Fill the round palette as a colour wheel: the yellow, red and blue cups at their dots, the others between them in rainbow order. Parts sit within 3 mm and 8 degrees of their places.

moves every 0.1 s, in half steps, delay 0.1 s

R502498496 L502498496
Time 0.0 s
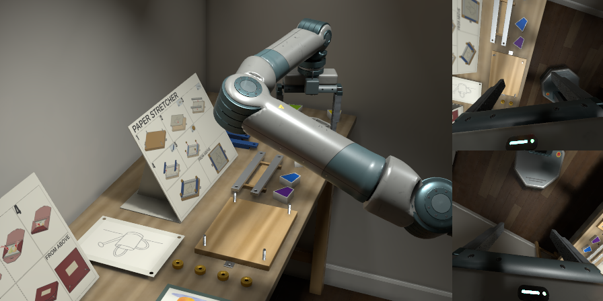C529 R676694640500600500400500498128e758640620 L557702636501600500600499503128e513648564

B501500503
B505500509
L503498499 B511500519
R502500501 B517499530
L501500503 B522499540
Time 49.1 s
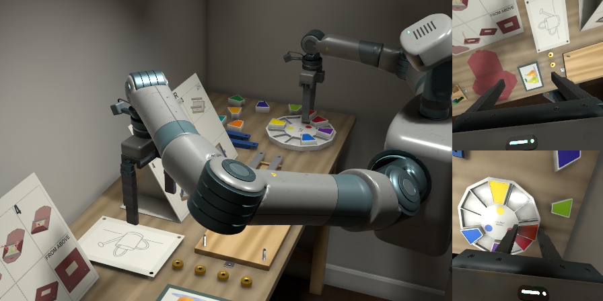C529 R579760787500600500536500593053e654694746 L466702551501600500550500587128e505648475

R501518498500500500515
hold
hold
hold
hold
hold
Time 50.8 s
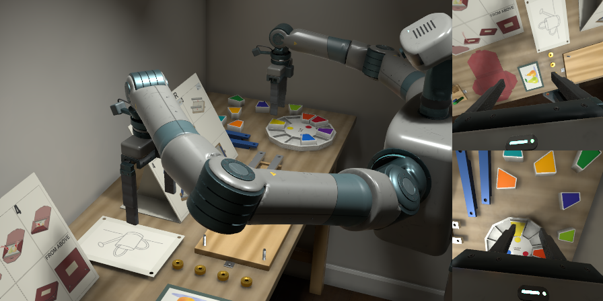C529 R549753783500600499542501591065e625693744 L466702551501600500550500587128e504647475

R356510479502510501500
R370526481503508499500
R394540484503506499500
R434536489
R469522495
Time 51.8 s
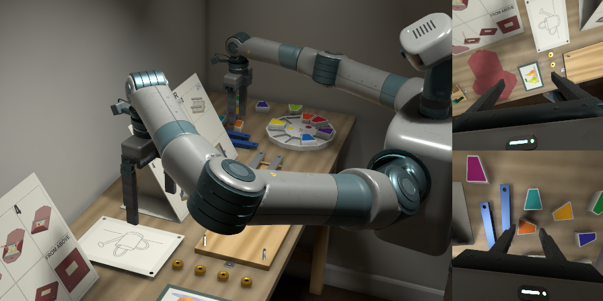C529 R517759779500600500548500588065e586692729 L466702551501600500550499587128e505647475

hold
R506498496
hold
hold
hold
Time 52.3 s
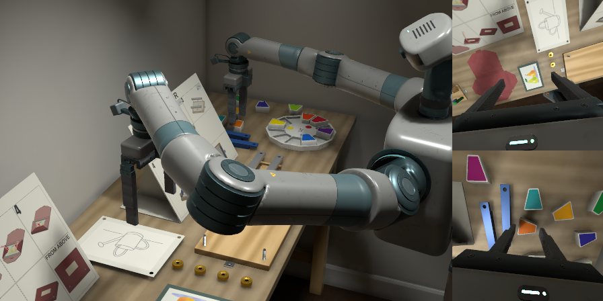C529 R517759778500600500548500588065e587692729 L466702551501600500550499587128e505647475

hold
R504516497
R504530497
R504540497
R504534497
hold
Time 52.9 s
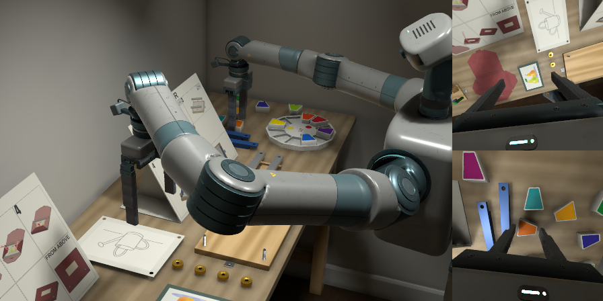C529 R517763778500600500548500588065e587694729 L466702551501600500550499587128e505647475

R504510497
hold
R503498499499500502484
R503498499
hold
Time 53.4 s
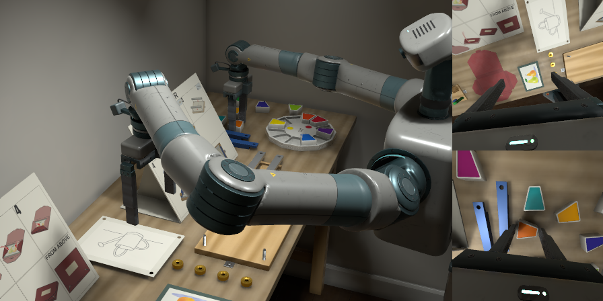C529 R517766778500600500548500588060e587696729 L466702551501600500550499587128e505647475

hold
hold
hold
R504468497
R506440496502504501500
R520422501502524501500
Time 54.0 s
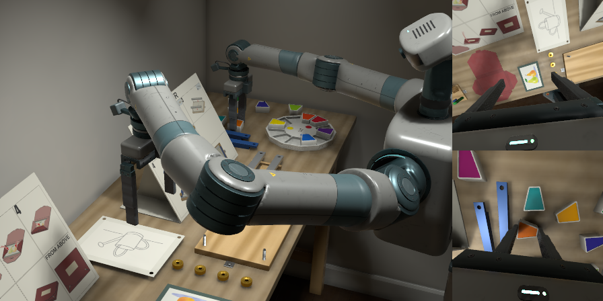C529 R517764778500600500548500588053e587696729 L466702551501600500550499587128e505647475

R538426504500548500500
R561442508498578499500
R577460512498602499500
R588478513500616500500
R591490515500622500500
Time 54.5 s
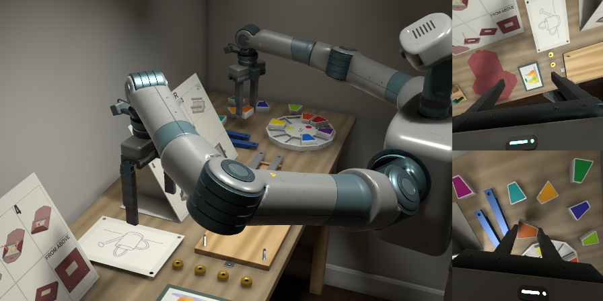C529 R526752780500600500580500559053e598691735 L466702551501600500550499587128e505647475

R594496514499624502500
R591498515497626501500
R591498515497626501500
R591498515498626499500
R591496515500624500500
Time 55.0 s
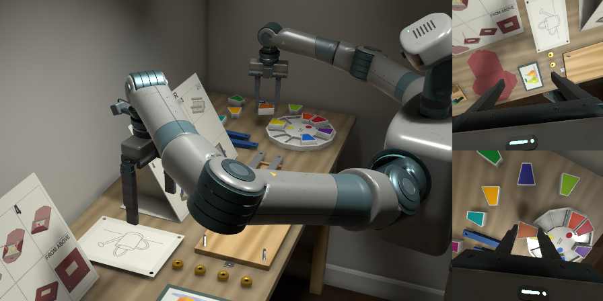C529 R544752783500600500597500478053e618693742 L466702551501600500550499587128e505647475

R591498515500624500500
R591500515500624500500
R588504513498622499500
R580512511498610499500
R564518510500592500500
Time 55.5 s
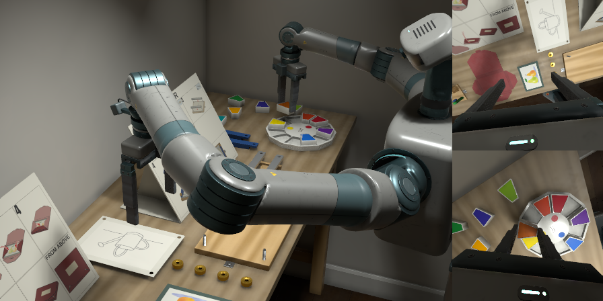C529 R562752787500600500547500412053e635695745 L466702551501600500550499587128e505647475

R544516507500560500500
hold
hold
hold
R501498498
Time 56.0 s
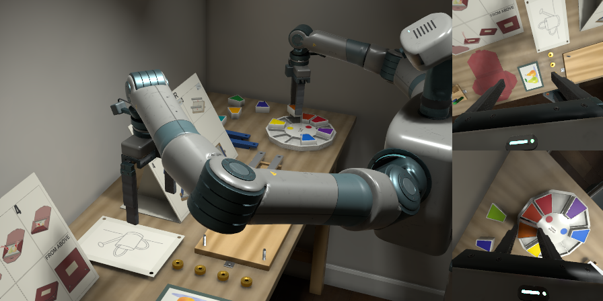C529 R569755788500600500515500401053e643696746 L466702551501600500550500587128e505647475

hold
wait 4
R498516499
R498532499
R498542499
R500538500
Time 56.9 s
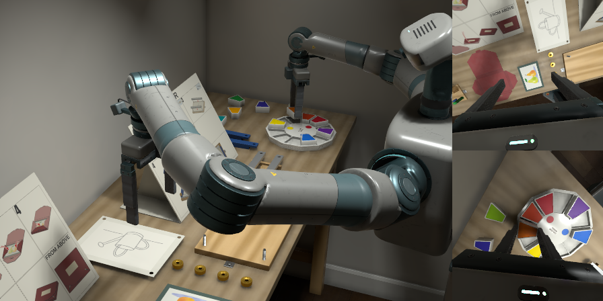C529 R569758788500600500515500401053e642697746 L466702551501600500550500587128e505647475

R501528498
R501518498500500500515
hold
R501502498
hold
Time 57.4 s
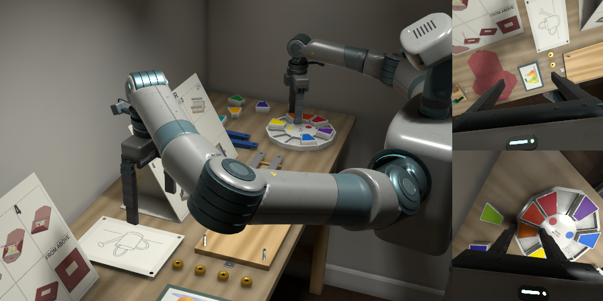C529 R568763788500600500515500401068e642699745 L466702551501600500550500587128e505647475

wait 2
R503474499
R502452501500502500497
R503440513499508502500
R505446525500518500500
R505462543500528500500
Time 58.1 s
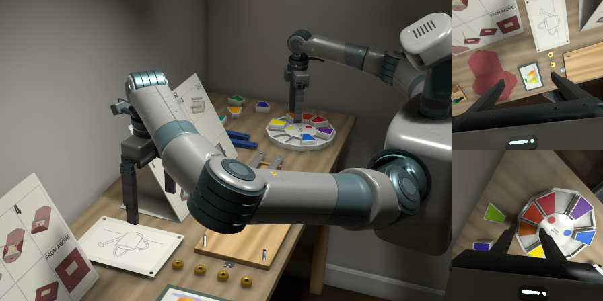C529 R568758789500600500514500401065e642698745 L466702551501600500550500587128e505647475

R506474559500536500500
R506484568500540500500
R509492572502542501500
R507500571502538501500
R509510570503532499500
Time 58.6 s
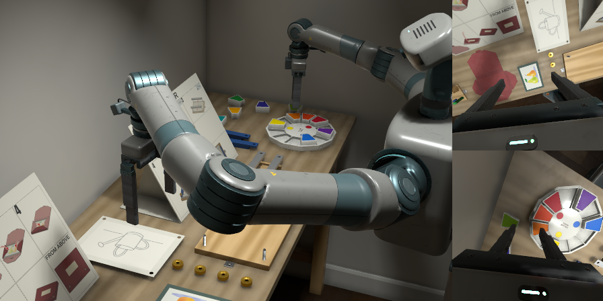C529 R570753801500600499488499401065e632694745 L466702551501600500550500587128e505647475

R507526562503520499500
R506540550
R506536532503504499500
hold
hold
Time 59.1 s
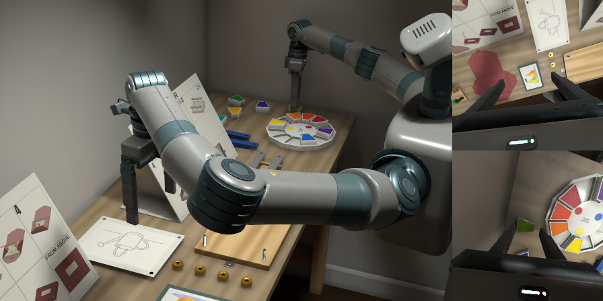C529 R570758812500600499476499403065e621694743 L466702551501600500550500587128e505647475

hold
R501498498
hold
hold
hold
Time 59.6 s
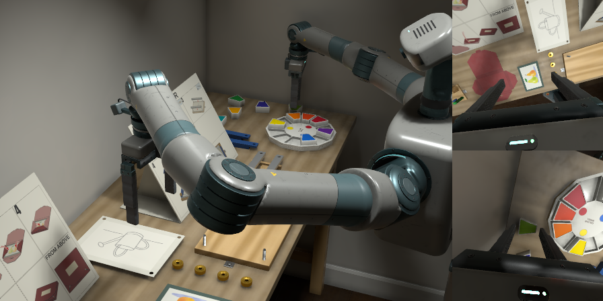C529 R571759813500600500476500403065e620694743 L466702551501600500550500587128e505647475

R502514496
R502528496
R502538496
R501532498
R501520498
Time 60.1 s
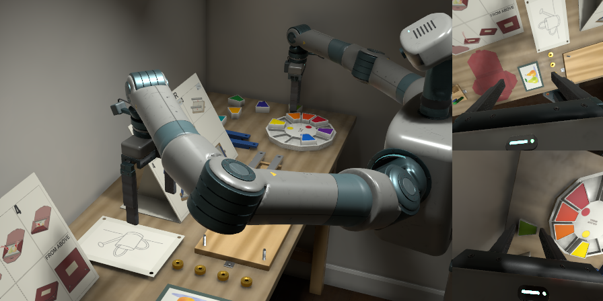C529 R571763813500600500476500403065e620696743 L466702551501600500550500587128e505647475

hold
hold
R502498496500500500484
hold
hold
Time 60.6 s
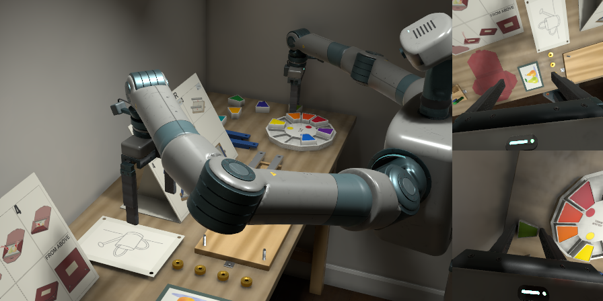C529 R570766813500600500476500403054e619697742 L466702551501600500550500587128e505647475

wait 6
R503498495
hold
hold
hold
hold
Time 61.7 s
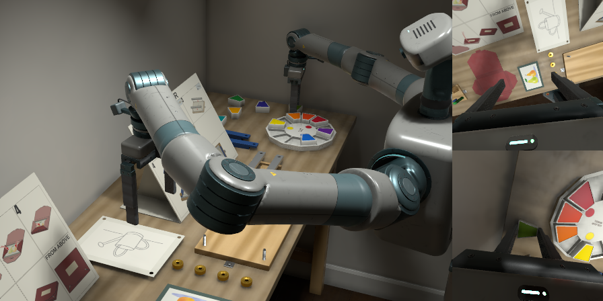C529 R571766813500600500476500403053e620697743 L466702551501600500550500587128e505647475

R504468497
R501440494500496500500
R495420479500478500500
R487424460500456500500
R477440435500428500500
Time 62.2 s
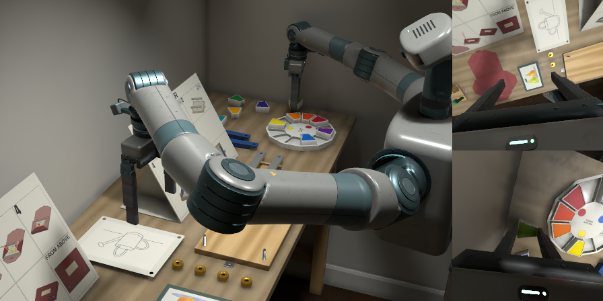C529 R570757811500600500482500402053e621694743 L466702551501600500550500587128e505647475

R470460418499408502500
R466478404497394501500
R463490400498388499500
R462494398498386499500
R463498400498386499500
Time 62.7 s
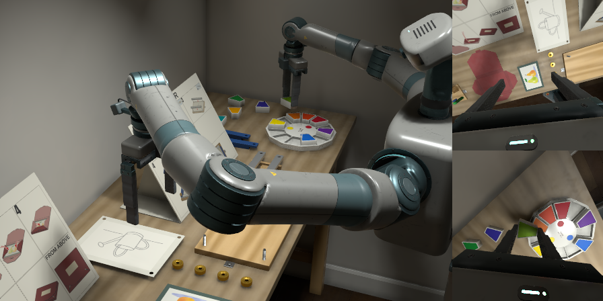C529 R563751795500600501545501411053e632694745 L466702551501600500550500587128e505647475

R464498399497386501500
R461498400497386501500
R461500400499386502500
R462504402500390500500
R467514414500402500500e489504499
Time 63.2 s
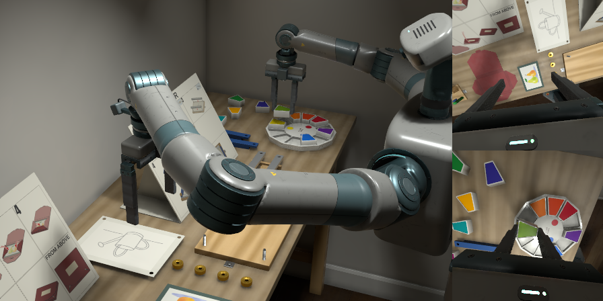C529 R556751775500600501595500470053e635695745 L466702551501600500550500587128e505647475

R474520428498418499500
R483516453498446499500
R493508474
R498502490
hold
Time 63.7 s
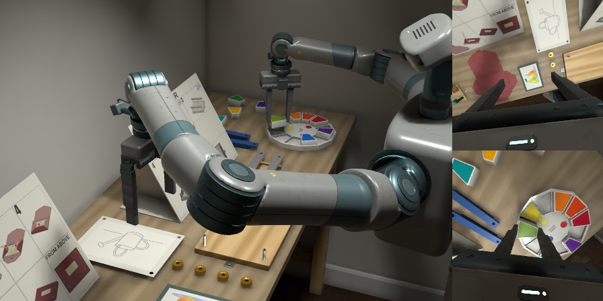C529 R551754764500600500599500514053e634696745 L466702551501600500550499587128e505648475

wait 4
R502498501
hold
hold
hold
R501516498
R501534498
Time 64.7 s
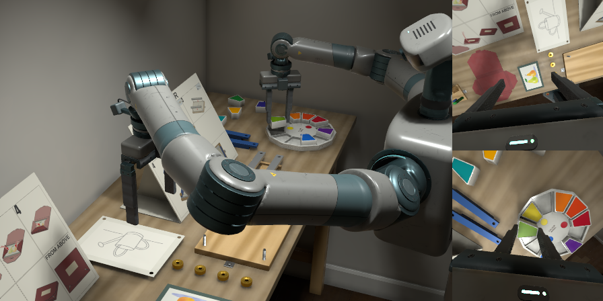C529 R551754764500600500599500515053e634696745 L466702551501600500550499587128e505648475

R501544498
R503540499
R502526501
R503518499500498500515
hold
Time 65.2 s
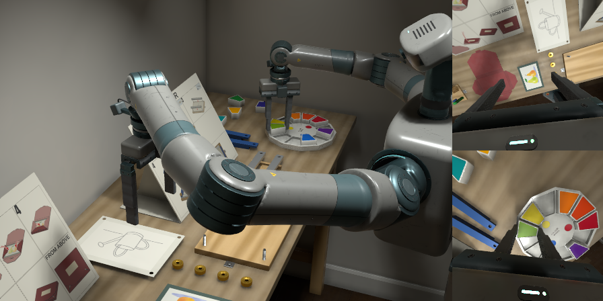C529 R551761764500600500599500515053e634699745 L466702551501600500550499587128e505648475

hold
hold
hold
hold
R501474498501500503500
R504452502501504503497
